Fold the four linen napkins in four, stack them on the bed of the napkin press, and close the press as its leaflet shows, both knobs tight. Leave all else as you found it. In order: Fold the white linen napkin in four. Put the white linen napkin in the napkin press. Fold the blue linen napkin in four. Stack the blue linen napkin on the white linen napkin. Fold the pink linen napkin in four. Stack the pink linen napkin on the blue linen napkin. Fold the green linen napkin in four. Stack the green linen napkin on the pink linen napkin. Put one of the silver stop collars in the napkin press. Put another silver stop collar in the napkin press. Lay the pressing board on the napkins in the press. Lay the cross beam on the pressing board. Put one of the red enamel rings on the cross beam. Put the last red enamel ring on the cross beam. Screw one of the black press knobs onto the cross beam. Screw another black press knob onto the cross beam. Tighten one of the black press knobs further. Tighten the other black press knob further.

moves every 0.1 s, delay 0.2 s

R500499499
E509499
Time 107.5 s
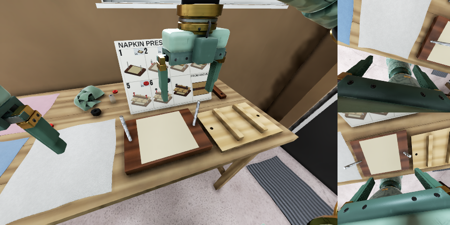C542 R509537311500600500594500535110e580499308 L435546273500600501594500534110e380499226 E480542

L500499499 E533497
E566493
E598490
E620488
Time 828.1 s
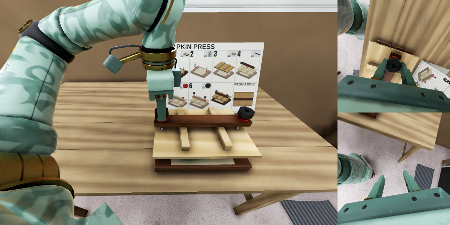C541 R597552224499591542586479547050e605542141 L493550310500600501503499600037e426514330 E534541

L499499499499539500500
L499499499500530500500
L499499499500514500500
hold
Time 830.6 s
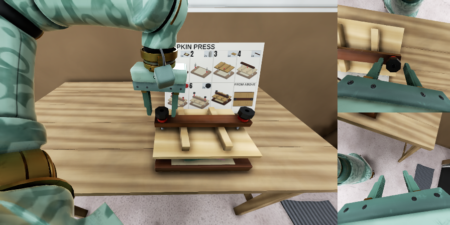C541 R597552224499591542586479547050e605542141 L493551310499600500400499497056e422497321 E534541

L499499500501446500500
L499499500500467500500
L500500499
L500500499500499500500
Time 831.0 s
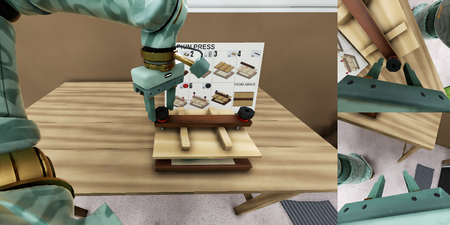C541 R597552224499591542586479547050e605542141 L493550310499600500436499423056e421489315 E534541

hold
hold
L500499500500500500497
hold
L500500500500500500497
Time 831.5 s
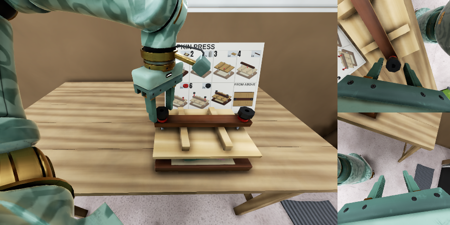C541 R597552224499591542586479547050e605542141 L493550310499600500437499422053e421489315 E534541

hold
L499499499500500500497
L499499499
L500500500500501500497
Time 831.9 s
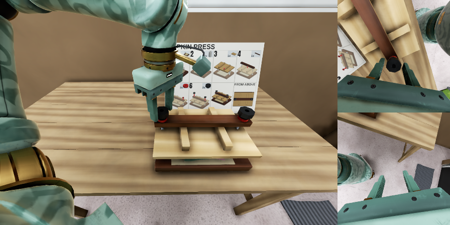C541 R597552224499591542586479547050e605542141 L493550310499600499437499422047e422489315 E534541

L500500500
L500499500500500500497
hold
L499500499500500500497
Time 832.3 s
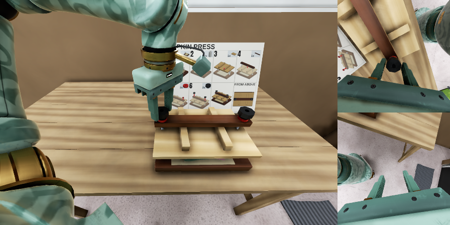C541 R597552224499591542586479547050e605542141 L493550310499600499437499423041e422489315 E534541

hold
L499500499500500500497
hold
L500499499500500500497
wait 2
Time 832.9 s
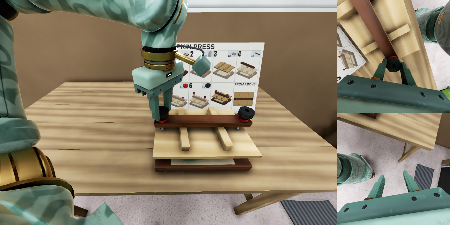C541 R597552224499591542586479547050e605542141 L494550310499600499437499423037e422489315 E534541

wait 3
L499499499500509500500
L499499499500525500497
L499499499500535500500
L500499500500538500500
L500499500500539500500
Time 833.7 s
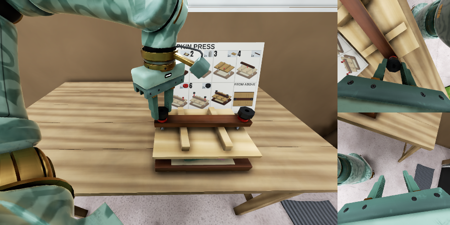C541 R597552224499591542586479547050e605542141 L493550310499600500419499441037e422492317 E534541

L500499500500539499500
L499499500499538500500
L499499500500538500500
L499499500500538499500
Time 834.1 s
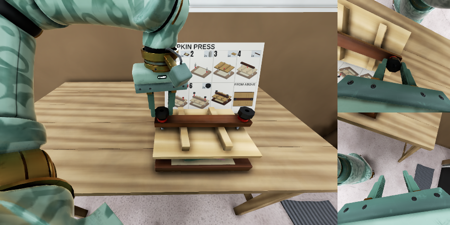C541 R597552224499591542586479547050e605542141 L493551310499600500400499497037e423499322 E534541

L499499500500539500500
L500499500500538500500
L500499500500538499500
L499499500500538499500
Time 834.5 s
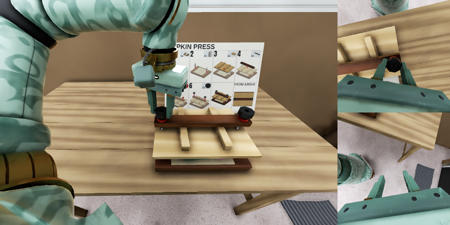C541 R597552224499591542586479547050e605542141 L493551310499600501416498554037e424505326 E534541

L499499500499539500500
L499499499499539500500
L500499499500538500500
L500499499500538500500
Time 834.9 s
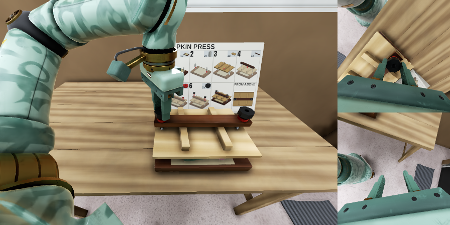C541 R597552224499591542586479547050e605542141 L493551310499600501460499592037e425510329 E534541

L499499499499538499500
L499499499499539499500
L499499499500539500500
L499500499500539500500
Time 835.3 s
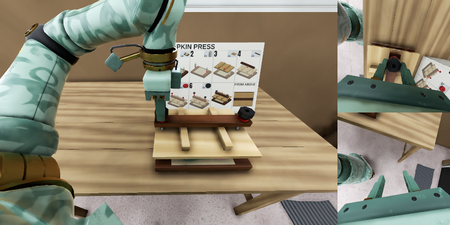C541 R597552224499591542586479547050e605542141 L493551310501600501518499598037e426515331 E534541

L499499499499529500500
L499499499499513500500
L499499499500503500500
hold
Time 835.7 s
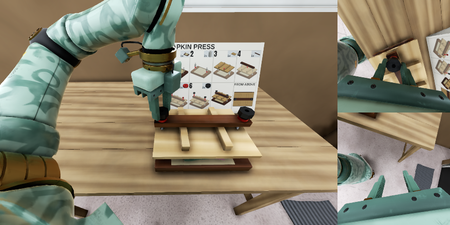C541 R597553224499591542586479547050e605542141 L493551310501600501562499578037e426515331 E534541

hold
L499499499500500500519
hold
hold
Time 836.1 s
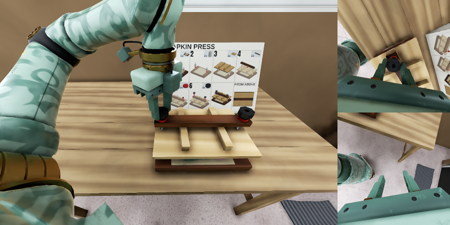C541 R597552224499591542586479547050e605542141 L493551310501600501564499577042e426515331 E534541

L500500500
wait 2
L500500500500496500500
L500500500500475500500
L500499500500453500500
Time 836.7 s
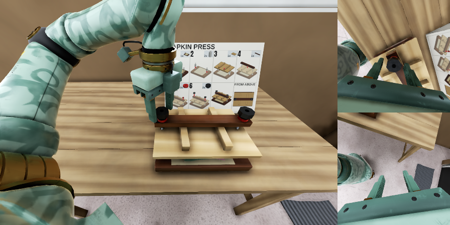C541 R597552224499591542586479547050e605542141 L493551310501600501564499577055e426515331 E534541

L499499499501443500500
L499499499501442500500
L500499500500442500500
L500499500500442500500
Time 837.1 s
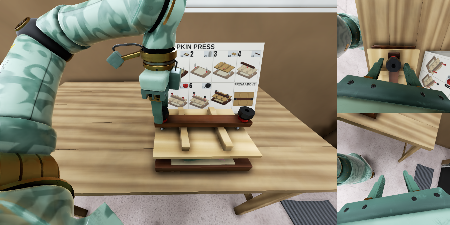C541 R597552224499591542586479547050e605542141 L493551310500600502498498600055e424508328 E534541

L499500499500442501500
L499499499500442501500
L500499500501442500500
L500499499501443500500
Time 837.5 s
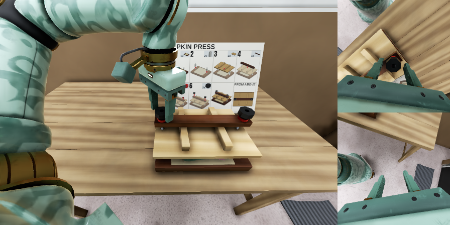C541 R597552224499591542586479547050e605542141 L493551310499600501427499569055e423503325 E534541

L499500498500443501500
L500500499500442501500
L500499500501443500500
L500499500501446500500
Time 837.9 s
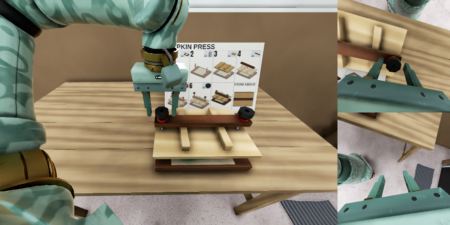C541 R597552224499591542586479547050e605542141 L493551310498600500403498475055e422494319 E534541

L499499499500467500500
L499499499500489500500
hold
hold
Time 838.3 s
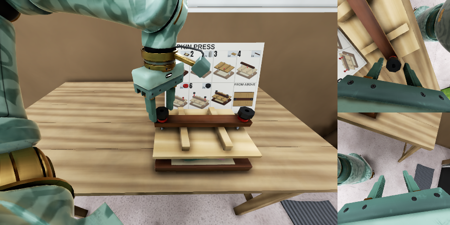C541 R597552224499591542586479547050e605542141 L493551310499600499436499424055e421489315 E534541

hold
L500500499500501500497
hold
L500499500500500500497
